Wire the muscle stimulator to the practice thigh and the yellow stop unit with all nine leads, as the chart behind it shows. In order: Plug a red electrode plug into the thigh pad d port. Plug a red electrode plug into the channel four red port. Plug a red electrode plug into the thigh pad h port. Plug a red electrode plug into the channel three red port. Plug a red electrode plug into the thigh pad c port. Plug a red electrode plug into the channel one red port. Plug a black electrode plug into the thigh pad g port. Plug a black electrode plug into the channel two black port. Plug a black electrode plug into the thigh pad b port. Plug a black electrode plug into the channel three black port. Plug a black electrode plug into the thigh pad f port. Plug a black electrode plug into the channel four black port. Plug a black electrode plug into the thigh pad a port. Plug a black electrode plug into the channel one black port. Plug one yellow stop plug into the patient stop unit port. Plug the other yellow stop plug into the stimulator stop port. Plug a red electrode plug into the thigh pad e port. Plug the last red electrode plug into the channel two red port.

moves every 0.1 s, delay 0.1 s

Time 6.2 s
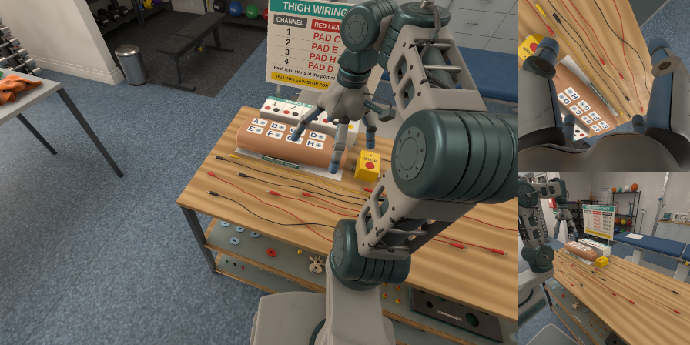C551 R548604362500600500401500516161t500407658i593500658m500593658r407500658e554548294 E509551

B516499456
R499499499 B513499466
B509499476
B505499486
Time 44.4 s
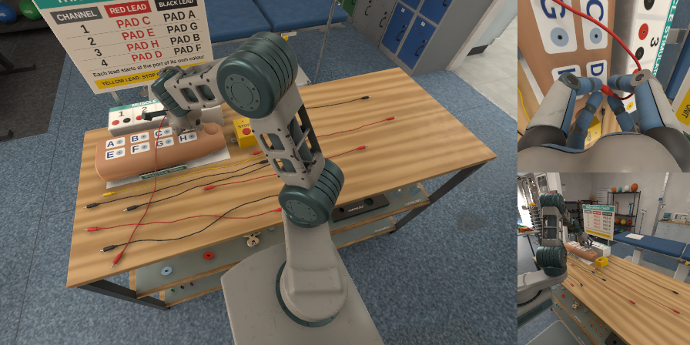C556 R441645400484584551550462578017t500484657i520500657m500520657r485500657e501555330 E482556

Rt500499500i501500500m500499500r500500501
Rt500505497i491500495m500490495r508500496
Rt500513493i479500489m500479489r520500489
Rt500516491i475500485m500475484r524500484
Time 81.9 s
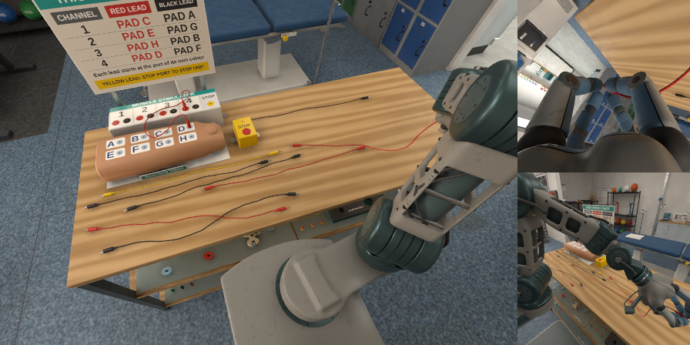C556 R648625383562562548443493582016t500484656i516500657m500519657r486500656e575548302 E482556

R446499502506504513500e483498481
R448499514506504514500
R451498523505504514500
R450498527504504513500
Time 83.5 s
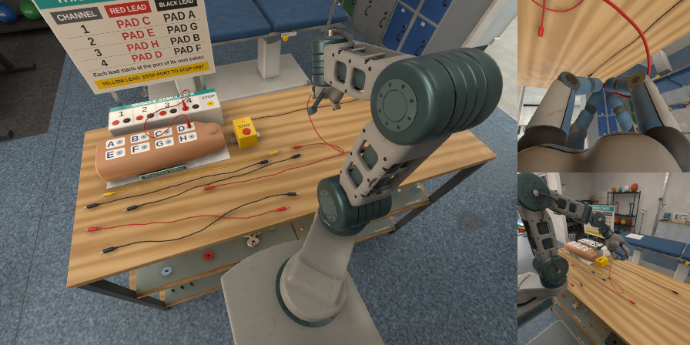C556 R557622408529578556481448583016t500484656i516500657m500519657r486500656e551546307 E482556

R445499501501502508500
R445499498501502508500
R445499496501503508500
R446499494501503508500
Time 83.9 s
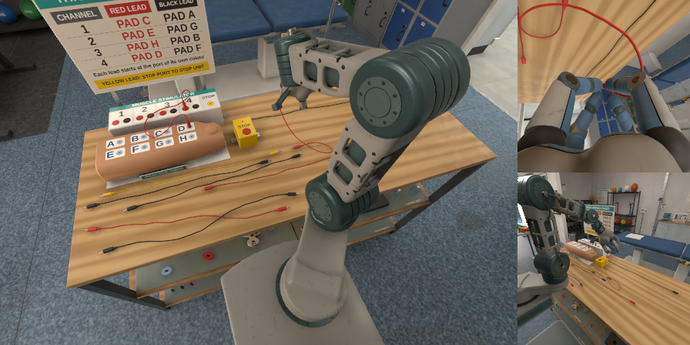C556 R532622408522580556491444582016t500484656i516500657m500519657r486500656e545546311 E482556

R445500493502503508500
R445500491502503508500
R446500488501503509500
R447500486501503510500
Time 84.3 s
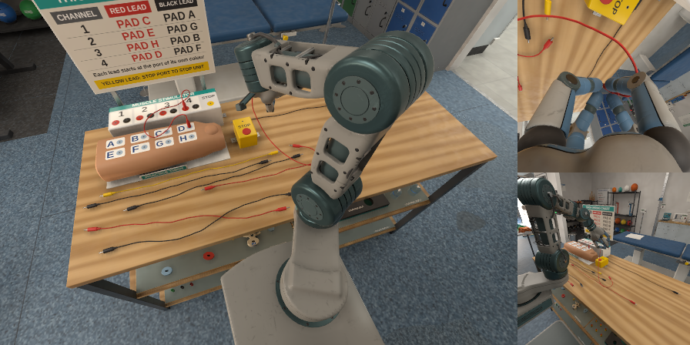C556 R508622405515580557502442581016t500484656i516500657m500519657r486500656e537546314 E482556

R448500484501503510500
R448501482500503510500
R448502480500504511500
R449502479501504512500
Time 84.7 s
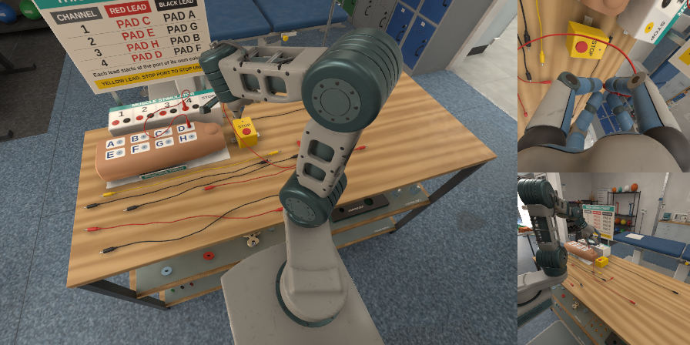C556 R485622398505582558515442580016t500484656i516500657m500519657r486500656e530546315 E482556

R450503478500504512500
R451505477500505513500
R450508480499505514500e482501504
R450510485499505515500
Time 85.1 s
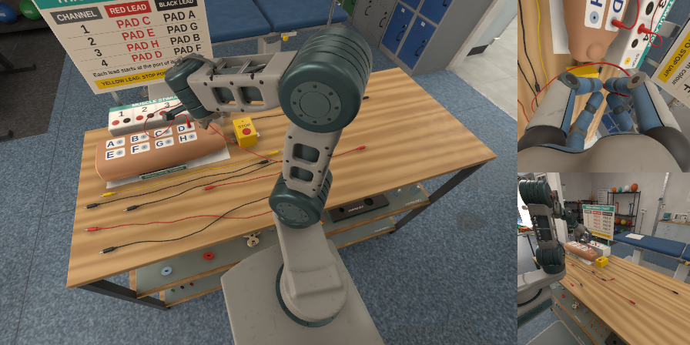C556 R463624388494581558531446578016t500484656i516500657m500519657r486500656e522546315 E482556

R458516493498506514500
R467522498497505512500
R481523500497504510500
R495520501498503507500
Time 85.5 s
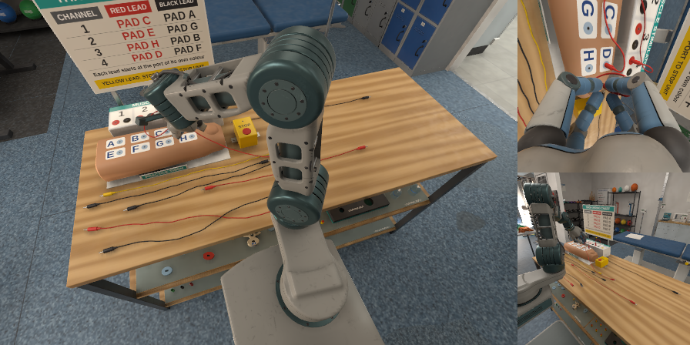C556 R446631385484581556547456577016t500484656i516500657m500519657r486500655e512547317 E482556

R501513501499501504500
hold
hold
hold
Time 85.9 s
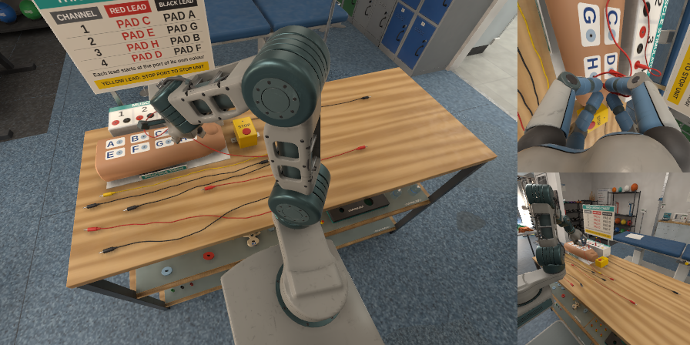C556 R445636385481581556551460576016t500484656i516500657m500519657r486500655e510548319 E482556

hold
hold
hold
hold
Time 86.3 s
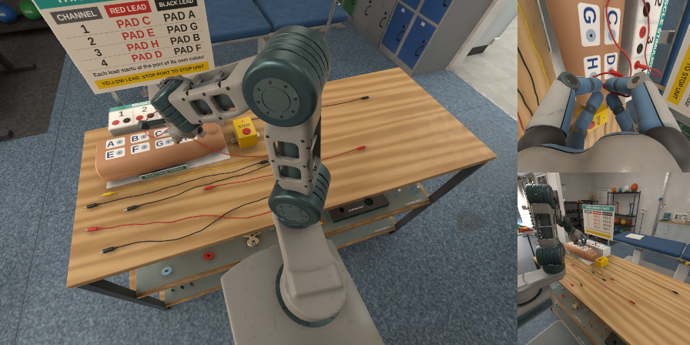C556 R445636385481581555550460576016t500484656i516500657m500519657r486500655e510548319 E482556

hold
hold
hold
hold
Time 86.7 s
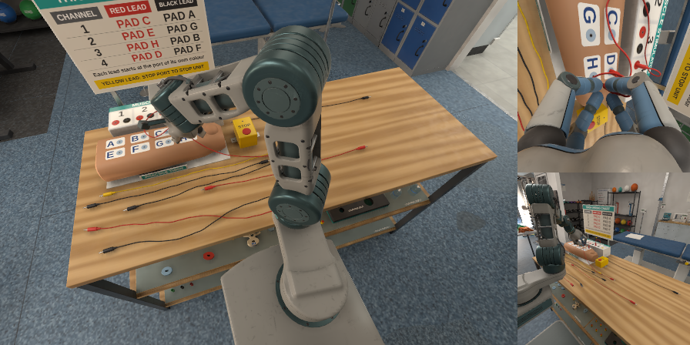C556 R445636385481581555550460576016t500484656i516500657m500519657r486500655e511548319 E482556

hold
hold
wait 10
R500506500500500501500
R500512500500500502500
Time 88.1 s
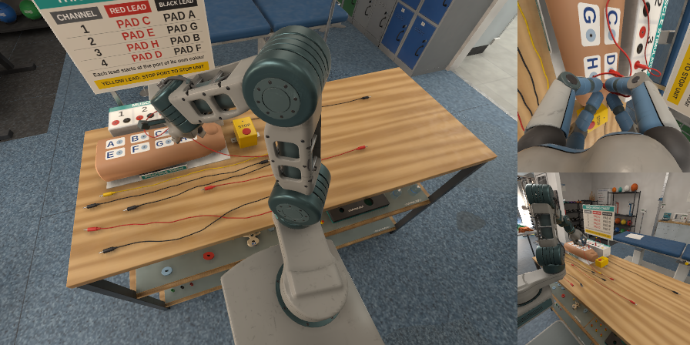C556 R445637385480581556551460576016t500484656i516500657m500519657r486500655e510548319 E482556

R500515501500500502500
R499514501500501502500
R499511500
R500507500
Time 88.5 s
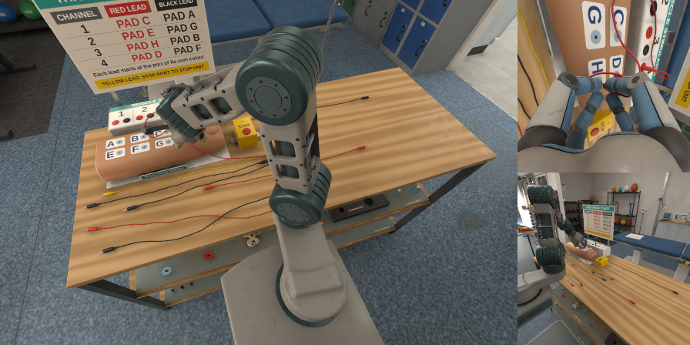C556 R445642386479580556552461576016t500484656i516500657m500519657r486500655e508548320 E482556

R501503500
R501501500
hold
hold
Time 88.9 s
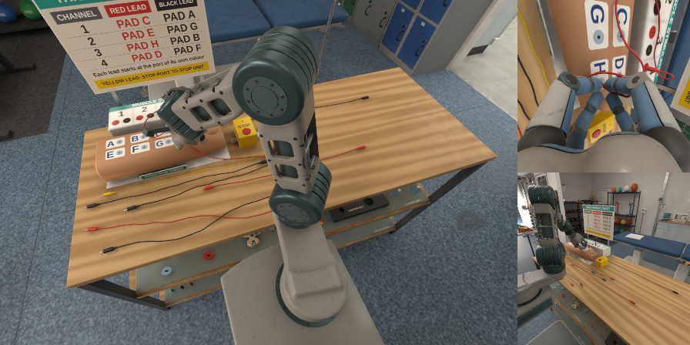C556 R445644386479580556552461576016t500484656i516500657m500519657r486500655e507549320 E482556

hold
hold
hold
hold
hold
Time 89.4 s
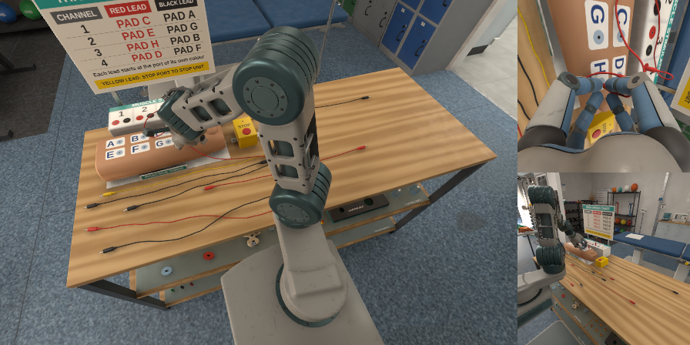C556 R445644386479580556552461576016t500484656i516500657m500519657r486500655e507549320 E482556

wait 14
R500501501500499500500
R499502501t500502499i494500498m500493498r502500499
R500502501i493500497m500493497
R500502501m500492497r502500499
R501502501
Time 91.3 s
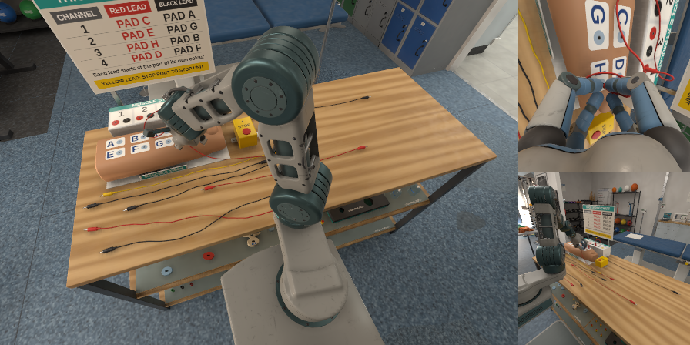C556 R445644386479580556552461576014t500486656i516500657m500519657r487500655e507549321 E482556

R501501501
R501501501m500493497
R500502500
hold
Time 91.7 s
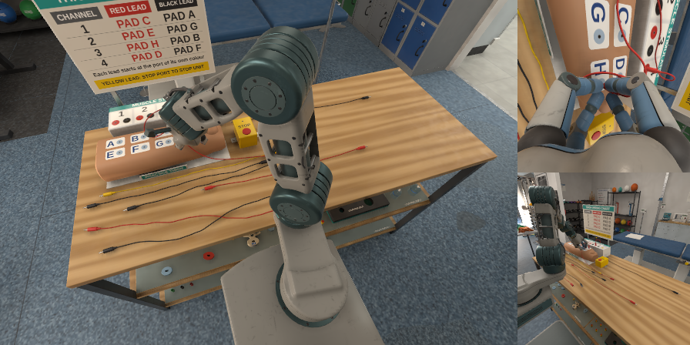C556 R445645386479580556552461576014t500486656i516500657m500518657r488500655e507549321 E482556

Rr501500500
hold
hold
hold
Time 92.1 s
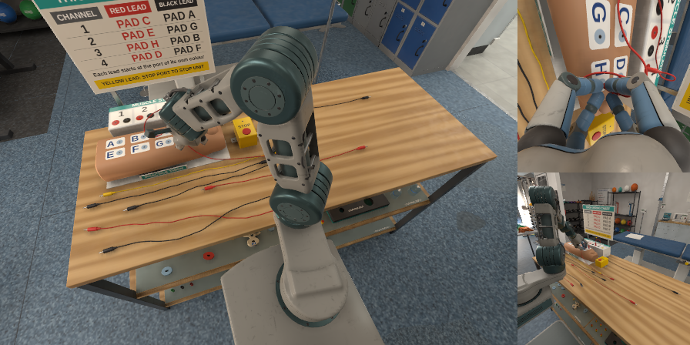C556 R445645386479580556552461576014t500486656i516500657m500519657r488500655e507549321 E482556

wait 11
R498501500
R497502500
hold
R499502500
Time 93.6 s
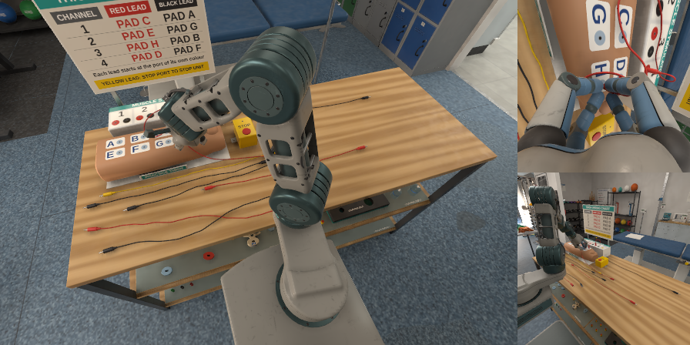C556 R445645386479580556552461576014t500486656i516500657m500519657r488500655e506549321 E482556

R502502501
R504502501
R503502501
hold
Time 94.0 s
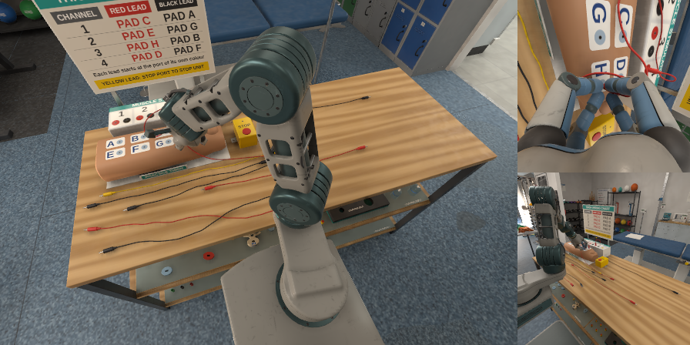C556 R445646386479580556552461576014t500486656i516500657m500519657r488500655e506549321 E482556

hold
R498502500
R497502499
R497502499
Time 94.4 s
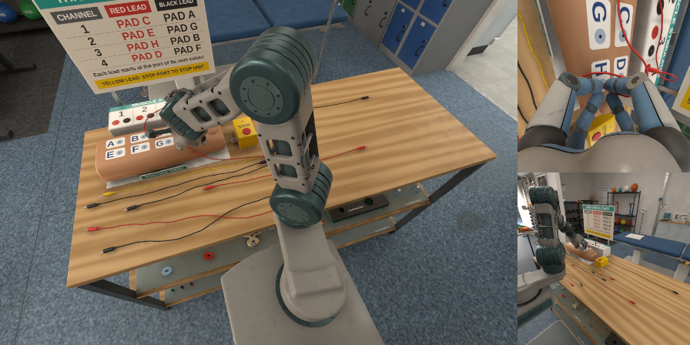C556 R445646386478580556552461576014t500486656i516500657m500519657r488500655e506549321 E482556

hold
R502501501
R504501502
hold
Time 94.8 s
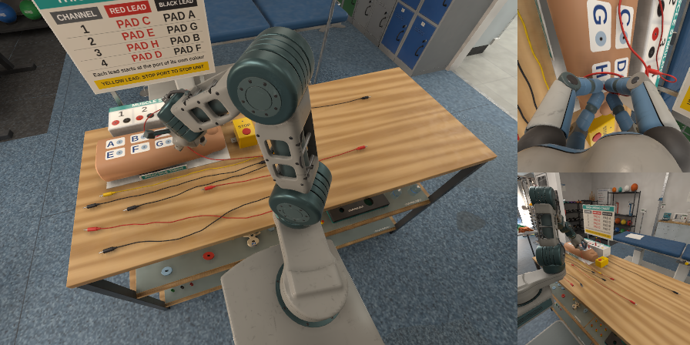C556 R445646386479580556552461576014t500486656i515500657m500519657r488500655e506549321 E482556

hold
R499501500
R498501499
hold
